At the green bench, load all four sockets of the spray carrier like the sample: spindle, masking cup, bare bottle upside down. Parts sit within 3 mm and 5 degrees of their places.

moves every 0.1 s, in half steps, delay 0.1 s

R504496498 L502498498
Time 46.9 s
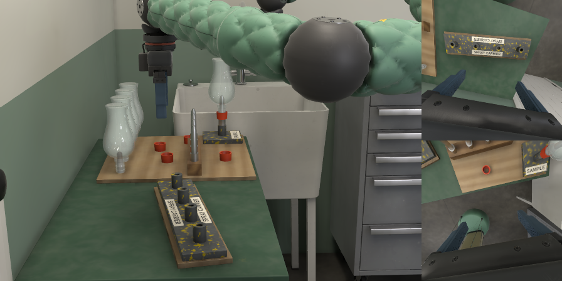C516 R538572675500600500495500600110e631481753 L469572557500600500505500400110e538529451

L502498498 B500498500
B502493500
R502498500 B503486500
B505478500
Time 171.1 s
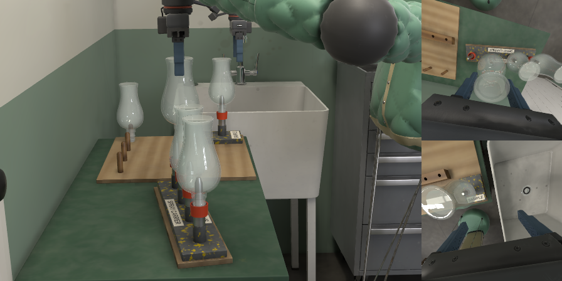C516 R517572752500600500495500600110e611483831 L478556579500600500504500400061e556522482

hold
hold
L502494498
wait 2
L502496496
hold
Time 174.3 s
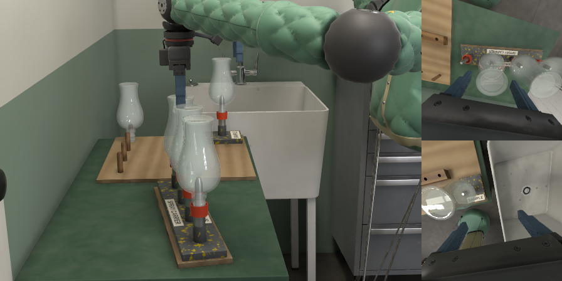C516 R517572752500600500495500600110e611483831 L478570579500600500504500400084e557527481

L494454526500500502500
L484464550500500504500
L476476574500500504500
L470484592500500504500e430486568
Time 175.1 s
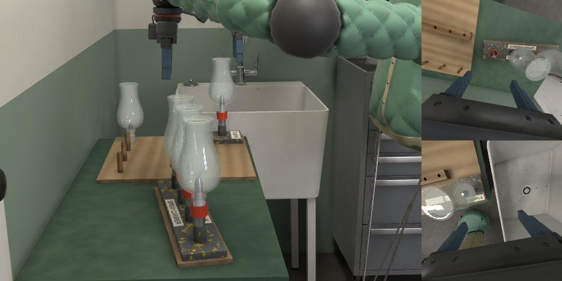C516 R517572753500600500495500600110e610483831 L466561612495600499504500400084e534521504

L468504600500500506500
L468506600500500506500
L468508602500500506500
L468508600500500506500e450500596
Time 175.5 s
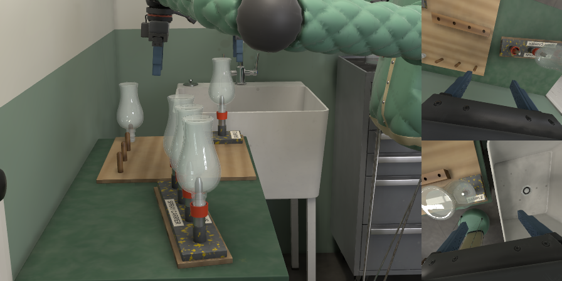C516 R517572752500600500495500600110e610483831 L458563634491600499504499400084e522520523

L468510602502500506500e454498598
L468510598502500506500e458504598
L468510598500502506500
L468512598500502506500
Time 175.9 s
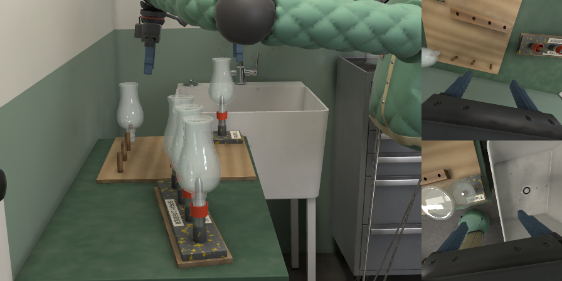C516 R517572753500600500495500600110e610482831 L450566656487599499504499400084e513520543

L466514600500500508500
L466514600
L468514600502500506500
L468514598502500508500
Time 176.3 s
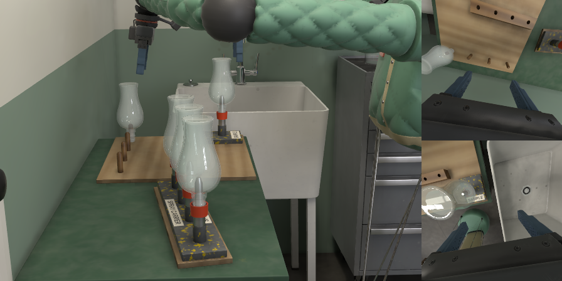C516 R517572753500600500495500600110e610482831 L442570679484599499504499400084e507521565

L468516598502500508500
L468516598500500506500
L468518600500500506500
L468520600500500506500
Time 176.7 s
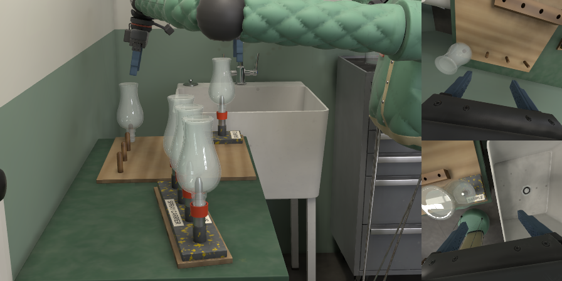C516 R517572753500600500495500600110e610482831 L435575701480598499504499400084e504523589

L468524596502500508500
L470524590502500508500
L474524578500500506500
L478522562
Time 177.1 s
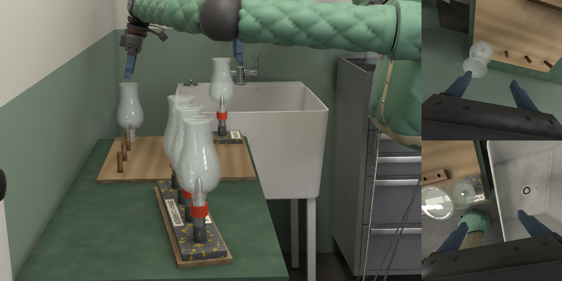C516 R517572753500600500495500600110e610482831 L427581721476597499504500400084e506526612

L486518540500502504500
L494516520
L498508506502500504500
hold
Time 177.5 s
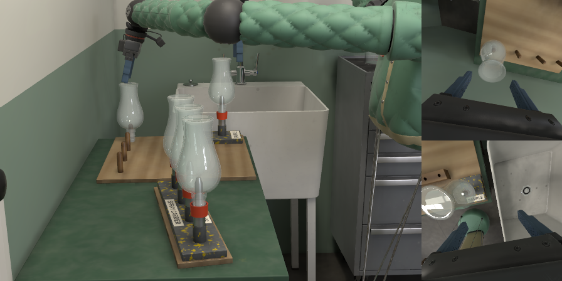C516 R517572752500600500495500600110e610481831 L425585728474597499504500400084e508529620

hold
hold
hold
hold
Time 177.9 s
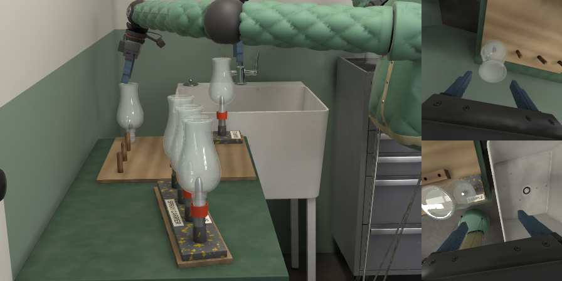C516 R517572753500600500495500600110e610482831 L425585728474597499504500400084e508529620

L502512498
L502528496500500500493
L502540496
L502540498500500500494
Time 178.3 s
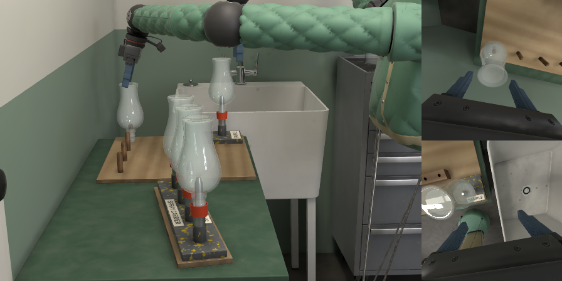C516 R517572753500600500495500600110e610482831 L425591727474597499504500400077e508532620

L504532498
L504516498
hold
hold
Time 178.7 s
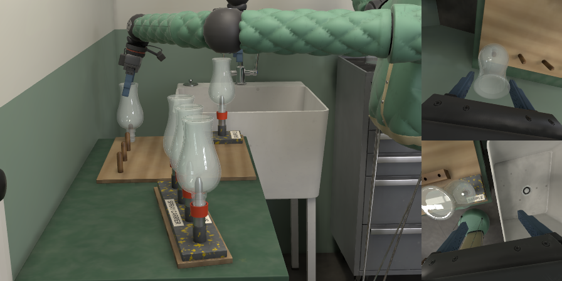C516 R517572753500600500495500600110e610482831 L425596728474597499504500400074e508534621

L502496496500500500460
L502498498500500500460
L502498498500500500490
L504498498500500500490
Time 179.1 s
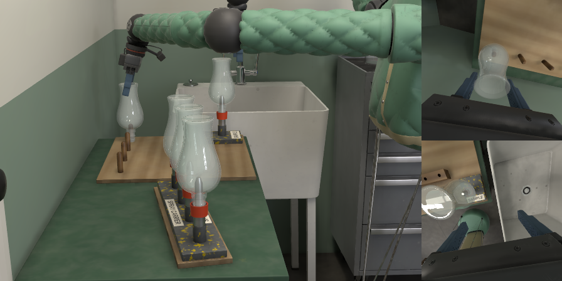C516 R517572752500600500495500600110e610482831 L425596728474597498504499400061e508534621

L502494496502500500490
L502476496
L502452498
L504424498
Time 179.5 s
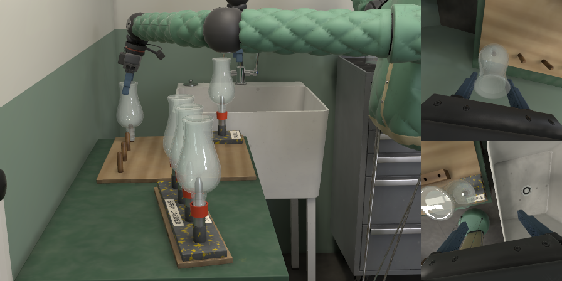C516 R517572753500600500495500600110e610482831 L424592727475597499504500400061e508532620

L506406498
L506410498
L506424494
L510438474
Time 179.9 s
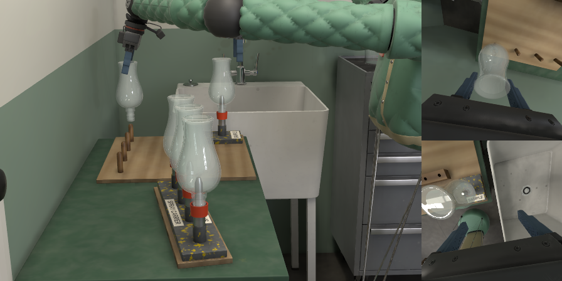C516 R517572753500600500495500600110e610482831 L425574727474597499504500400061e508523620

L518446450
L526448424
L534454408
L536458398
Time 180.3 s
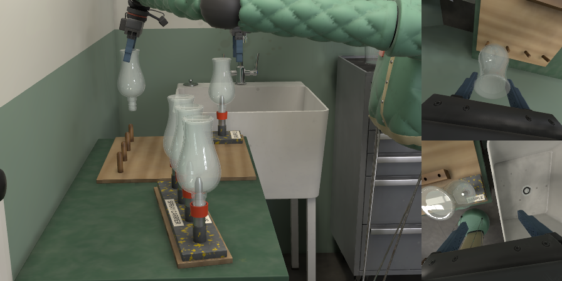C516 R517572752500600500495500600110e610482831 L430565713474597499504500400061e506517601

L538466400
L538470398
L538474396
L538476398e506504408
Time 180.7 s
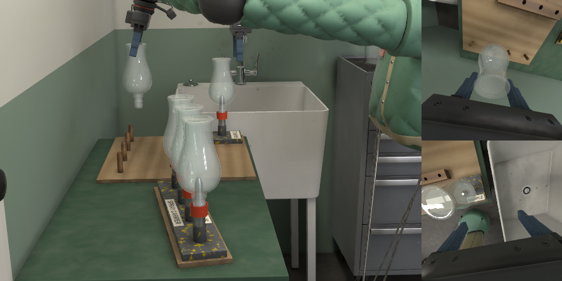C516 R517572753500600499495501600110e611482831 L438559692474597499503500400061e506513577

L538478394
L538480396
L538480396
L540482394
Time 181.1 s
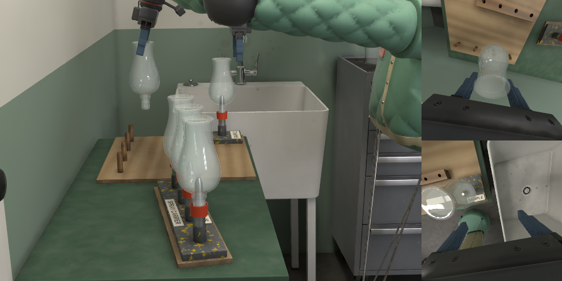C516 R517572752500600499495501600110e611482831 L446555670474597499504500400061e510512554

L540484396
L538484396
L538486394
L538488394
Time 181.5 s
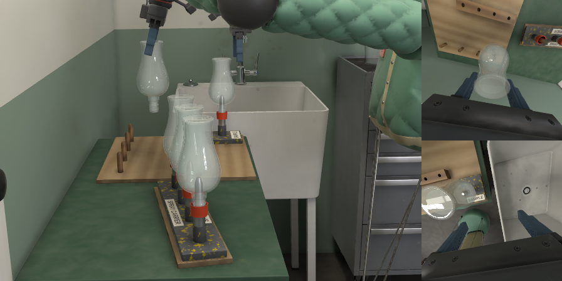C516 R517572752500600499495501600110e611483831 L454553648474597499504500400061e518512532

L538490396
L540492394
L540494394
L538496396e552510420
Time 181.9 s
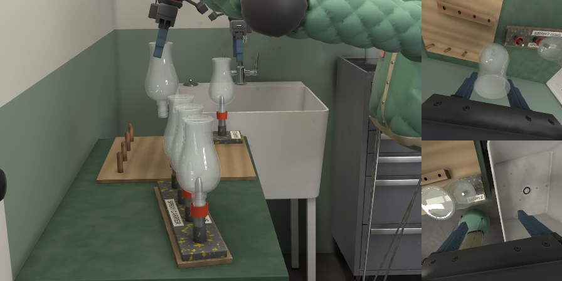C516 R517572752500600500495501600110e611483831 L463552626474597499504500400061e529514512

L536500400e554508424
L532504414
L526508432
L518512456
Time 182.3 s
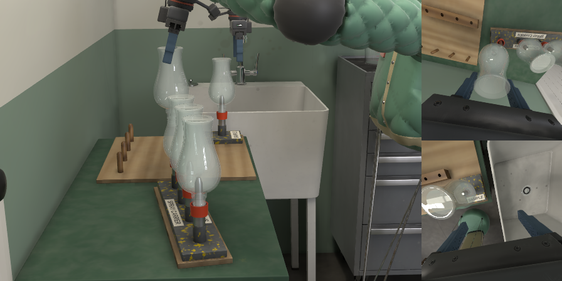C516 R517572752500600500495500600110e611483831 L469553608474597499504500400061e541516497

L510512474
hold
L504498496
L504494498
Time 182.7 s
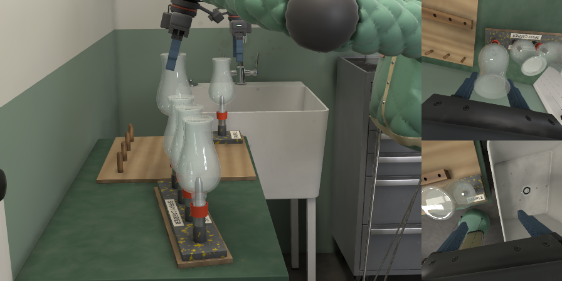C516 R517572753500600500495501600110e611483831 L470556605474597499504500400061e543518494

hold
hold
hold
L502504498
L502514498
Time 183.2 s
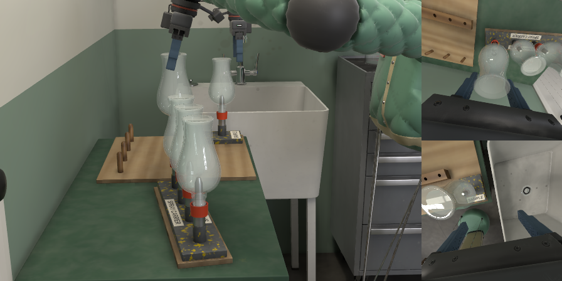C516 R517572752500600500495500600110e611483831 L471556605474597499504500400061e543518494

L502520498
L504522498
L504534498
L502546498
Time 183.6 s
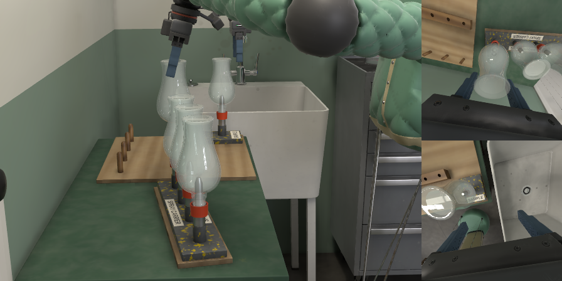C516 R517572752500600500495500600110e611483831 L471562605474597499504500400061e543521494

L502556498
L504556498e492526506
L504542498e494518504
L504520498
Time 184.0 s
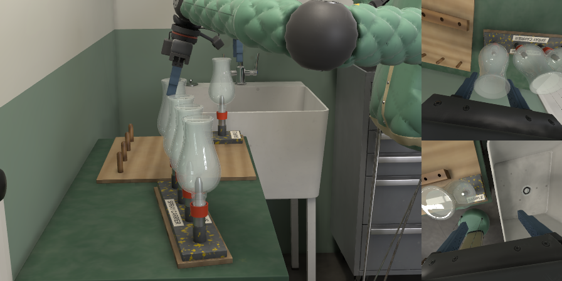C516 R517572752500600500495500600110e611483831 L470574605474597499504500400061e543526493

L504506498
hold
hold
hold
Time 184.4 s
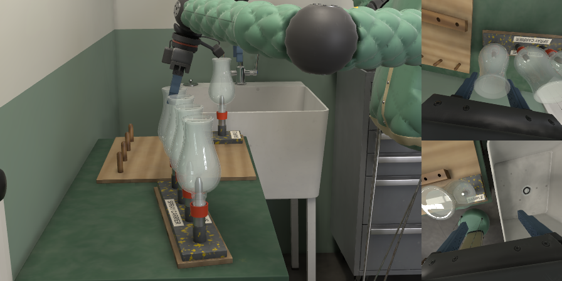C516 R517572752500600500495500600110e611483831 L471576605474597499504500400061e543527493

L502498498500500500511
hold
hold
hold
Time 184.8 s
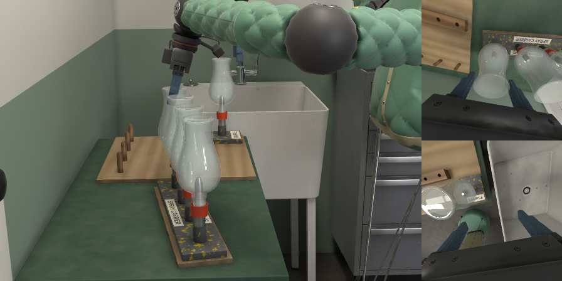C516 R517572752500600500495500600110e611483831 L470576605474597499504500400072e543527493

L502486500500500500515
L502464506
L502436522500500500520
L502412540
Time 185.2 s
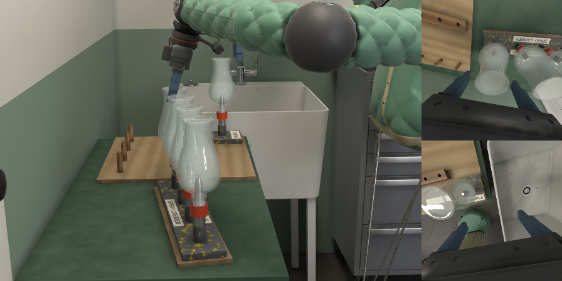C516 R517572752500600500495500600110e611483831 L470572606475597499504500400098e541524495

L502402554500500500503
L500410560e462452556
L500430554
L502456538
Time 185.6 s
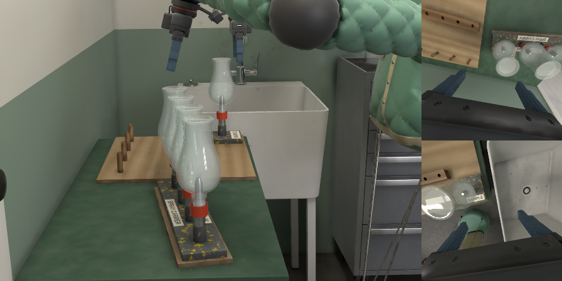C516 R517572753500600500495500600110e611483831 L470553618475597499504500400110e535513505

L502480520
hold
L502496498
hold
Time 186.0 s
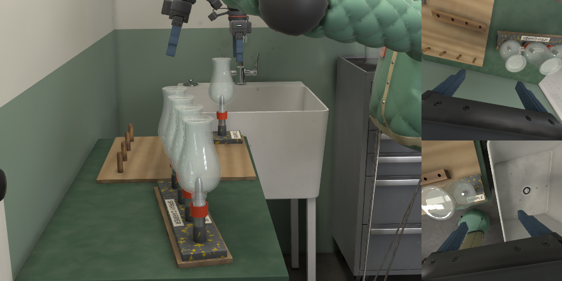C516 R517572752500600500495500600110e610483831 L470549622475597499504500400110e533512507

hold
hold
hold
L504498498
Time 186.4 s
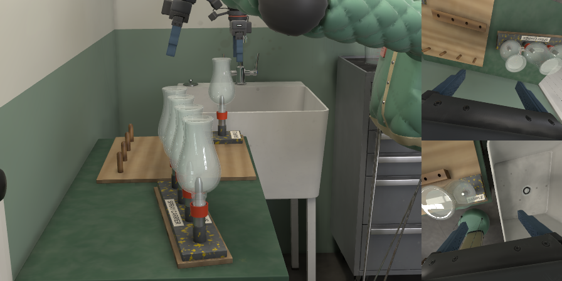C516 R517572753500600500495500600110e611483831 L470549622475597499504500400110e533512508

hold
hold
hold
hold
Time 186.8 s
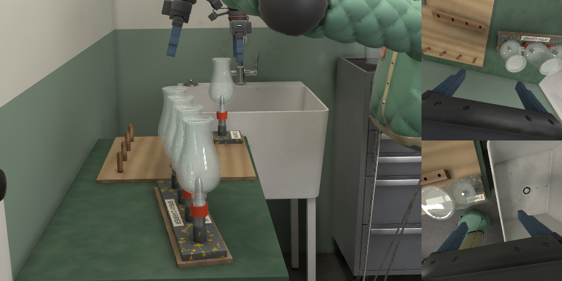C516 R517572752500600500495500600110e611483831 L470549622475597499504500400110e533512507

hold
hold
hold
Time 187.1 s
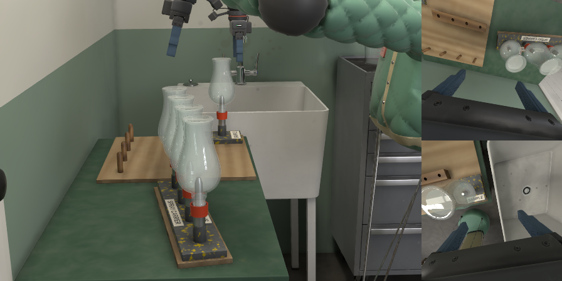C516 R517572752500600500495500600110e611483831 L470549622475597499504500400110e533512507

L502496498
done
